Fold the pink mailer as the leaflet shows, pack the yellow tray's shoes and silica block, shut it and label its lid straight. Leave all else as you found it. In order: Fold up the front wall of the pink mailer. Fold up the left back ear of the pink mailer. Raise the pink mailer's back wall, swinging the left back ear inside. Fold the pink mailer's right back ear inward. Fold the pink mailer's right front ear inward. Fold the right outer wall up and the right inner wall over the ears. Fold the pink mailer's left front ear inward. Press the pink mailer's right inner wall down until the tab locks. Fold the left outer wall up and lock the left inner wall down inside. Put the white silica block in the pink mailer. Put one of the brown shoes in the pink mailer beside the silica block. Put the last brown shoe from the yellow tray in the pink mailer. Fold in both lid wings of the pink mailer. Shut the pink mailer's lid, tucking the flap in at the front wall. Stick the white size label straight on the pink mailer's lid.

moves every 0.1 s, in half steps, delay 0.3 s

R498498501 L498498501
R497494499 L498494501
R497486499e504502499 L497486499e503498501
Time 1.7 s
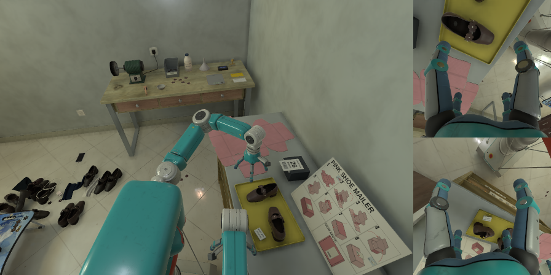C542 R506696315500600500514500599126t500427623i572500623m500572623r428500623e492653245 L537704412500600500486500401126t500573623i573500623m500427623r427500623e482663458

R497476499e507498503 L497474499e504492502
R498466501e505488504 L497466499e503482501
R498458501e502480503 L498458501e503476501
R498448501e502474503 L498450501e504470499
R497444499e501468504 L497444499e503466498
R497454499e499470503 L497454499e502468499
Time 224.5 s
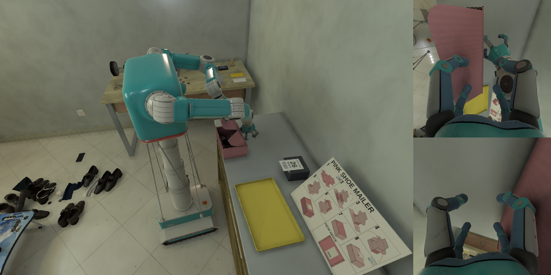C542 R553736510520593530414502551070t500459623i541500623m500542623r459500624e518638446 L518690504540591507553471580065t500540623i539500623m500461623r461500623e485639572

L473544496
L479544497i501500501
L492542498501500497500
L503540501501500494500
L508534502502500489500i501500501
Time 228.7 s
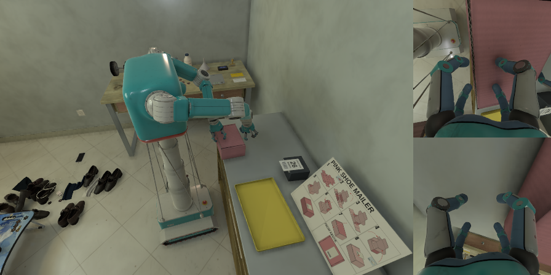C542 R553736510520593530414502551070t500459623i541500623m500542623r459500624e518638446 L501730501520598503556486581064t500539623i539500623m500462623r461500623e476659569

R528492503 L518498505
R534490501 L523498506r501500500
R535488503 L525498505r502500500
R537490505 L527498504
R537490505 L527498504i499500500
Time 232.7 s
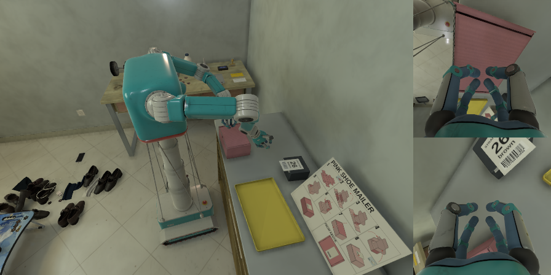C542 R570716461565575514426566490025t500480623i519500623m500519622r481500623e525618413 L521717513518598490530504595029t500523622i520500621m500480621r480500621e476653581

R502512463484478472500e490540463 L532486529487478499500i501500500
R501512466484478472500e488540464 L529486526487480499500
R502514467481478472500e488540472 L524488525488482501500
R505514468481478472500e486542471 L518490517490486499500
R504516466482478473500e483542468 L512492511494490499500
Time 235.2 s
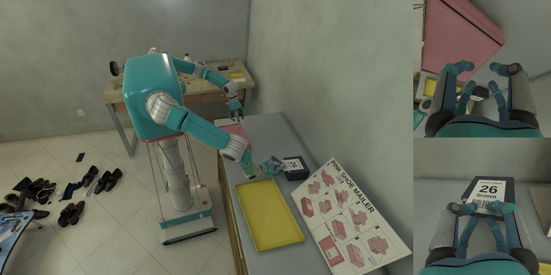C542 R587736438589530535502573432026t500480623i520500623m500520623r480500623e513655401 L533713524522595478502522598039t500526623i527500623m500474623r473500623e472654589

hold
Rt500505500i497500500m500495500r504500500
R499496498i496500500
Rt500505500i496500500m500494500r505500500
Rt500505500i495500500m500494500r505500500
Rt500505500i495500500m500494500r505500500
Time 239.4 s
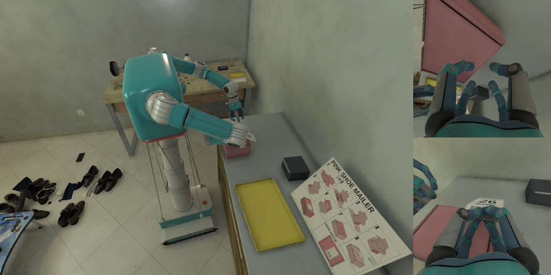C542 R527713489586530542507573432000t500494623i508500622m500506623r493500623e516653419 L533713524522595478502522598039t500526623i527500623m500474623r473500623e472654588

R474522522i489501494r512501493
R488518508t500506496i489501493
Ri489501493m499488493r512501493
Ri489501493m499488493r512501493
Rt500506497i489501494m499488493r512501493
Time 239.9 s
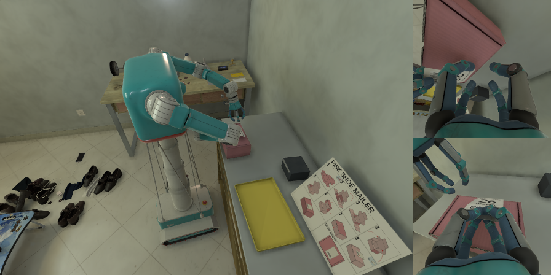C542 R519717497585530542508573432000t500494623i508500622m500506623r493500623e511661428 L533713524522595478502522598039t500526623i527500623m500474623r473500623e472654588

R497498499i489502493m499488493r512501492
R493510500500496500500i489502493m499489493r512501492
R488524501500494500500i489502494r512501493 L499498496
R487528499i489502494m499489494r512501493 L502502477
R487526499502498499500i489502494m499489494r512501493 L505508453
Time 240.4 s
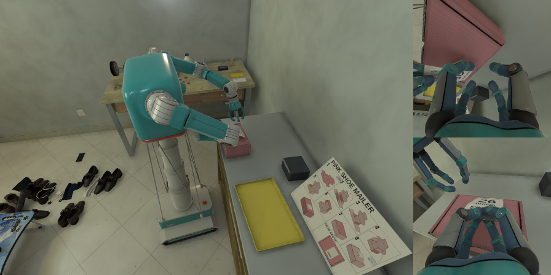C542 R518719498584530544509573432000t500493623i508500622m500506623r493500622e511662428 L533713524522595478502522598039t500526623i527500623m500474623r473500623e472654588

R492516498i489502493m499489494r512501493 L511516426
Ri489502493m499489494r512501493 L516522408
Ri489502493m499489494r512501493 L515522414
Ri489502493m499489494r512501493 L511522430
Ri489502493r513501492 L506528458
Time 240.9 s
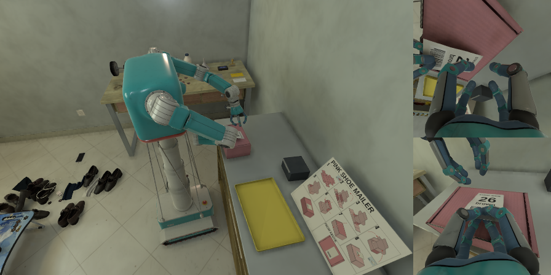C542 R516724498584529546511573433000t500493623i508500622m500506623r493500622e508665429 L536717510522595478502522598039t500526623i527500623m500474623r473500623e477656575

Ri489502493r513502492 L499534481
R500498500i489502493r513502492 L499532496
Ri489502493r513502492 L500524500
R502498499t500505497i489502493r513502492 L497520499
R502498499i489502493r513502492 L497518499500502500500
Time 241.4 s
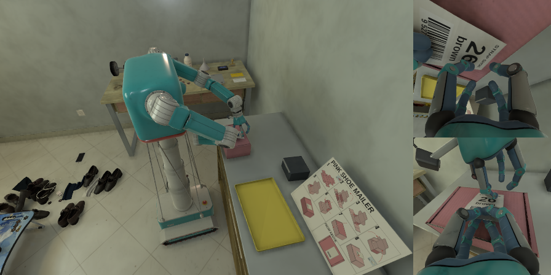C542 R516724498584530546511573433000t500493623i508500622m500506623r493500622e508665429 L538725499522595478502522598039t500526623i527500623m500474623r473500623e478659563

R500498500i489502493r513502492 L498512501
Rt500506497i489502493m499488493r510500494
Ri489502493m499488493 Lt500503501
Ri489502493m499488493
Rt500504498i491502495m499491495r508500496 Lt500504501
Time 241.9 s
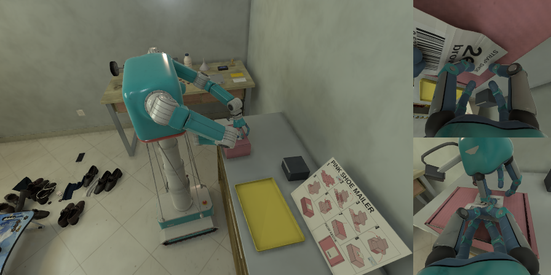C542 R517724498584529545511573433000t500493623i508500622m500506623r493500622e508665429 L538728499522595478503522598037t500524622i526500623m500474623r473500623e477660562

R500496500499500503500t500501500i497501499m500497499r503500499
R500496500499500506500t500499500i501500500m500501500r499500500 Lt500505502
R501494502498500508500t500498500i502500500m500502500r498500500 Li502500501
R501494502498500511500t500496499i503500499m500504499r497500499 Lt500506502
R500494500497500514500t500495500i504500500m500505500r496500500
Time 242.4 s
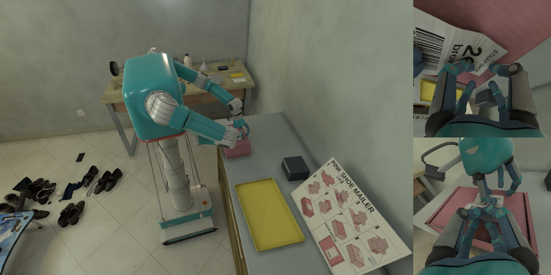C542 R516724498583531545509573433001t500493623i509500623m500507623r492500623e508665428 L538728499522595478503522598037t500525622i526500622m500474623r473500623e477660562

R502492499498500511500t500491500i508500500m500511500r491500500 Li502500502
R502494499498500508500i506500501m500513500r493500500 Lt500507503
R501496497498500508500i505500501m500513500r495500501 Li503500502
R495496496498498511500m500510501 Lt500507503
R486494497497496514500m500507501 Li504500501
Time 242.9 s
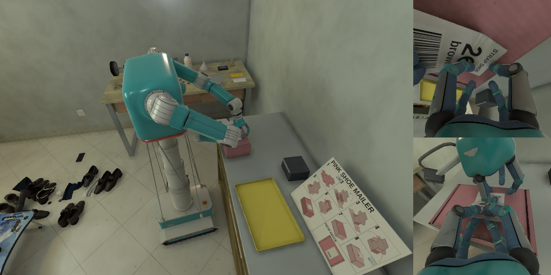C542 R516723498580541545501572431019t500483623i516500622m500516622r484500622e511662427 L538728499522595478503522598038t500525622i525500623m500474623r473500623e477660562

R477492494496494519500 Lt500508503
R471490493496492522500m500499500 Lt500507502i504500501
R466488489493490526500m500496499 Lt500507502
R466486484493488529500t500495500i506500500m500499498r495500499
R475478466493488526500t500486500i514500500m500508497r486500499
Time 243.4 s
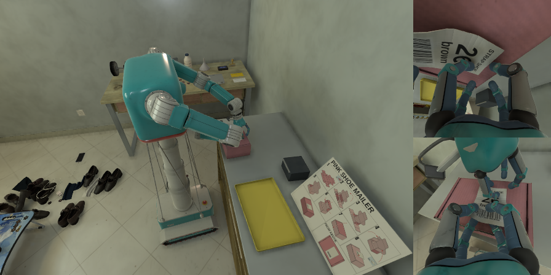C542 R512722496570555547493570429031t500482623i517500623m500526624r482500623e514658423 L538728499522595478503522598039t500527623i528500624m500474623r473500623e477660562

R491472446494490521500i514500500m500510498r486500500e525446447 Li502500501
R503474443496494512500m500511499e521450448 Li501500500
R506480455497496507500m500508499
R502488474m500505500
Rm500502500 Li500500501
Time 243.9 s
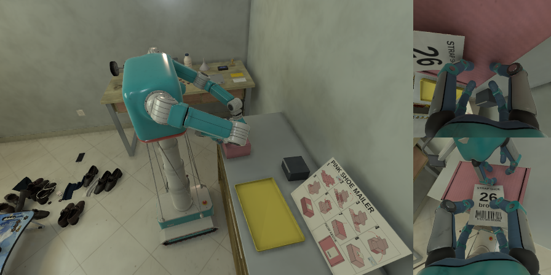C542 R508717486554568549487564424052t500469623i530500623m500534622r470500623e519646413 L538728499522595478503522598039t500526623i528500623m500474623r473500623e477660562

Rm500500501 Li500500501
Rm500498501 Li499500500
Rm500497501
Rm500496501
R501500502m500496501 Lt500508502
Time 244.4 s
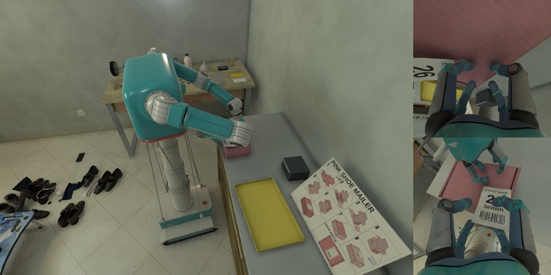C542 R508716483554569549487564424055t500468623i532500623m500537622r468500623e520644409 L538728499522595478503522598039t500526623i528500624m500474623r473500623e477660562

Rm500496501
hold
Rm500497500 Lt500508502
R502498499
Lt500509502
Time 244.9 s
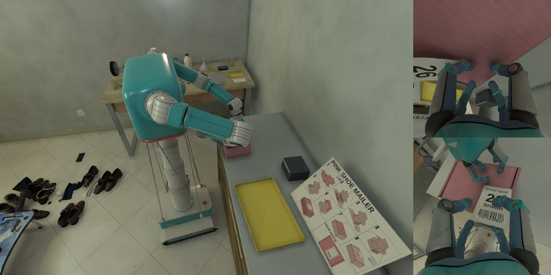C542 R508716484554569549487564424050t500468623i532500623m500532624r468500623e520644410 L538728499522595478503522598039t500526623i527500623m500474623r473500623e477660562

hold
hold
R498498501501502494500m500500499 L498498504
R498498501504504488500m500501499 L498488504
R497496502505506482500 L498482508
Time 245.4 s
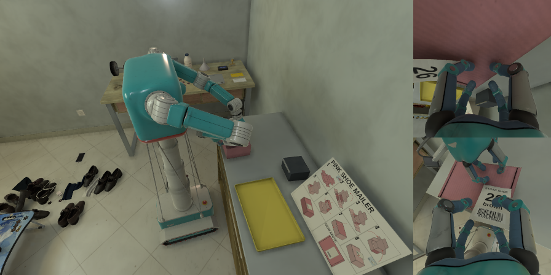C542 R508716484554569549487564424049t500468623i532500623m500530624r468500623e520644409 L538728499522595478503522598039t500526623i527500623m500474623r473500623e477660562

R497496502504506481500 L498476511t500501500
R497496502504508481500m500501500 L495468525t500494499
R498496501506508479500 L492464542t500493499
R497496502506508479500 L490462557t500494499e494482564
R497498502504506481500 L490460562
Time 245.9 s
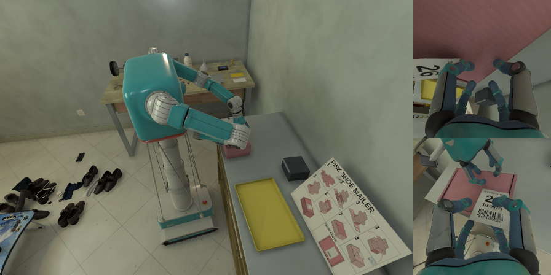C542 R508716484567557548494568427050t500468623i532500623m500531623r468500623e517651412 L537722503522595478503522598044t500532624i527500623m500474623r473500623e477659566

R496498501503506483500 L491464552
R497498499504506485500m500501501 L491472537
L495484518
L499494506
R498496501499500498500
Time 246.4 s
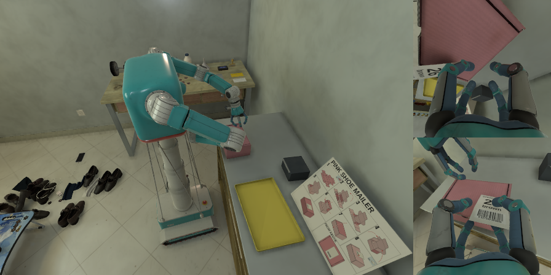C542 R508715484577544546500571430050t500468623i532500623m500532623r468500623e513658416 L535715516522595478503522598040t500527624i527500623m500474623r473500623e475655581

hold
Rm500499500
hold
hold
hold
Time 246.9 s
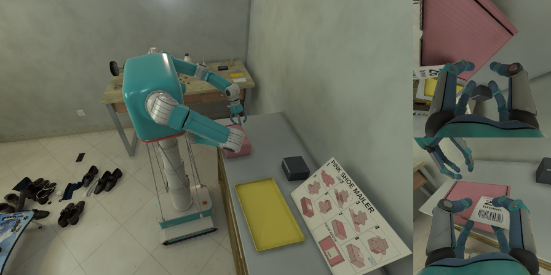C542 R508715485578543545501571430051t500468623i532500623m500533624r468500623e513659416 L535714517522595478503522598040t500527624i527500623m500474623r473500623e475654582

R497496499
Rm500499499
hold
R499498498
hold
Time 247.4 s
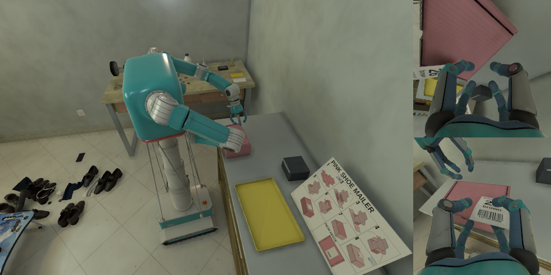C542 R508715485578543545501571430050t500468623i532500623m500532623r468500623e513659416 L535714517522595478503522598040t500527624i527500623m500474623r473500623e475654582

Rm500501500
hold
hold
hold
hold
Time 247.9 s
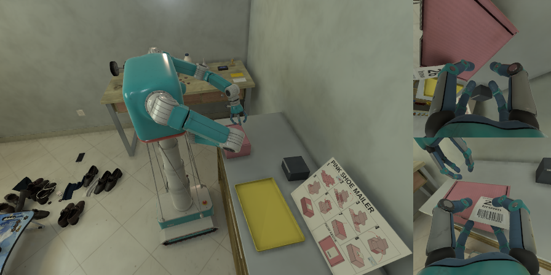C542 R508715484578543545501571430050t500468623i532500623m500531623r468500623e513659416 L535714517522595478503522598040t500527624i527500623m500474623r473500623e475654582

Rm500501501
R504496509499500498500 L498498497500504500500t500503500i504500500m500495500r496500500
R512494526495502496500 L498498494500510500500
R518494541492504491500 L501500490502516499500m500496500
R521494546491504489500m500499500 L501502490503518501500
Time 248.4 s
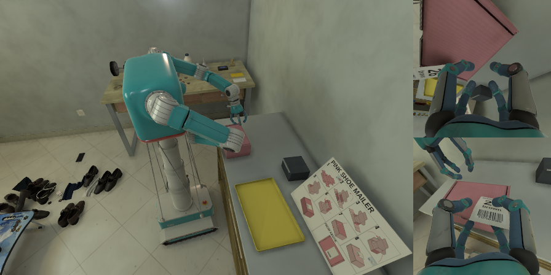C542 R509715485578543545502571430051t500468623i532500623m500532623r468500623e513659417 L535714516521595478504522597041t500528624i527500623m500473623r473500623e475654582

R522494548489504491500 L499502488501520502500
R524492547489506491500 L500502486500522500500
R519496543490504492500 L500502486502522499500
R515502533491502494500 L501502487503522501500
R509510521m500499499 L500502486501522502500
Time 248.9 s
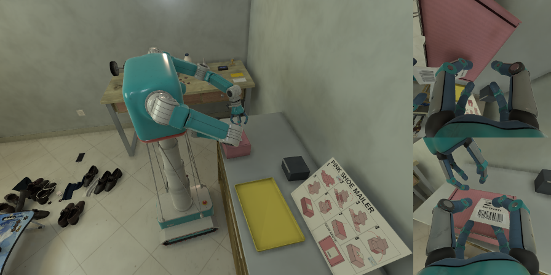C542 R515714497583540538504564423050t500468623i532500623m500532624r468500623e512659428 L536715513517595475521521596048t500530624i531500623m500469623r469500623e477654579

R501516509498502501500 L500502486500522500500
R496518501499500506500 L501502487500520500500
R494516499499500506500 L500500486502520499500
R497512499498500508500 L498502487503522501500
R497508499497500514500m500501500 L499502488503522501500
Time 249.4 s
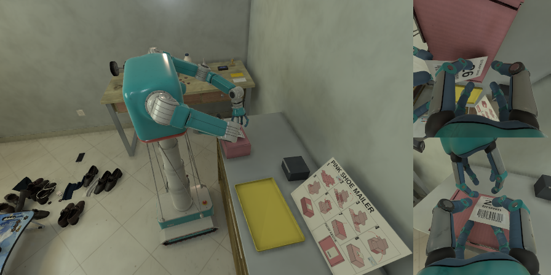C542 R517717502584541535504561421049t500468623i532500623m500531623r468500623e510661433 L536717510511596473539521590048t500530624i531500623m500469623r469500623e479653574

R499506498498500518500 L501500487500520500500
R499506498496500519500 L501500487500518500500
R498506501496500519500 L499500491500512500500
R498504501496500519500m500501501
R500504500497500521500
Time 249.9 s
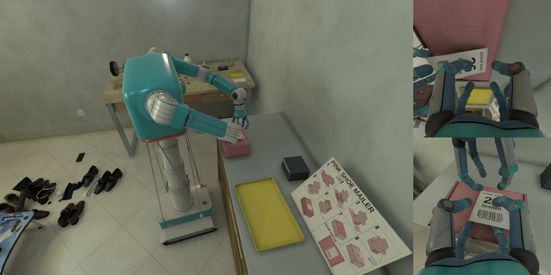C542 R517721502578552534496559419050t500468623i532500623m500532623r468500623e511660431 L536718506506596473556520581048t500530624i531500623m500469623r469500623e480652569

R502504499497498521500 L498498501500500500500
R503504501496498519500
R503504501496500519500m500499500
R503502501496500519500
R503502501497500517500
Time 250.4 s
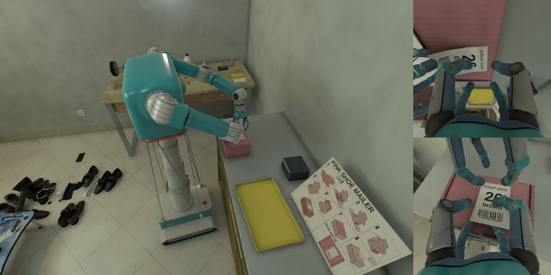C542 R517723502567567532485554417051t500468623i532500623m500533624r468500623e514657428 L536718506505596472557520579048t500530624i531500623m500469623r469500623e481652568

R503502501497500514500
R500500500m500499499
hold
Rm500499499
hold
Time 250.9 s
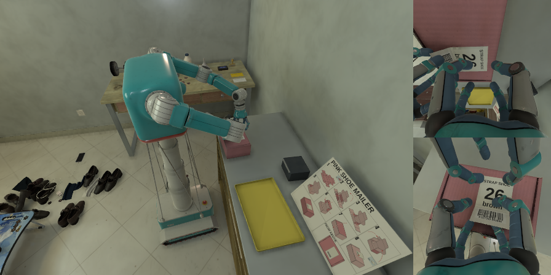C542 R518724502557577530478549416051t500468623i532500623m500532624r468500623e515654427 L536718506505596472557520579048t500530624i531500623m500469623r469500623e481652568

Rm500499500
hold
L499498491
R498498501500504500500 L502502474
R498498501500506500500 L503506465
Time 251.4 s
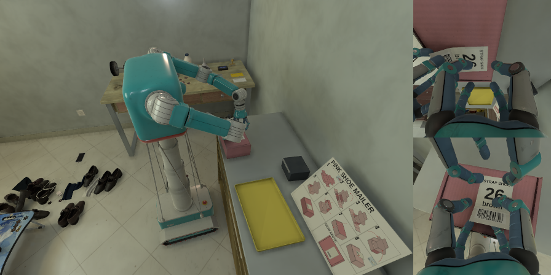C542 R518724502557576530478549416050t500468623i532500623m500532623r468500623e515654427 L536718506505596472557520580048t500530624i531500623m500469623r469500623e481652568

R497498502500506500500 L500510464502502499500
L497516473
L492522481
L491524489
L491520494
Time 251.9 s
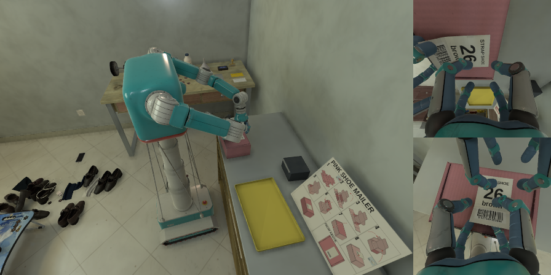C542 R518724502558577528475549417050t500468623i532500623m500532623r468500623e515655428 L537721499505596473558519579048t500530624i531500623m500469623r469500623e481653560

Rm500498500 L493518497
L494516499
L496512498
Rm500499500 L497512499
L497510499
